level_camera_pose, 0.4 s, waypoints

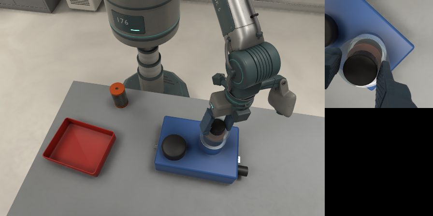R 162 593 304, 0 100 0, 98 0 22, 53. Base. Camera 790, -2 85 52, 100 3 0
R540648326500600500598500522053 B500500500

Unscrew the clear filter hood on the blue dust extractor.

R539648320500600500573500431053
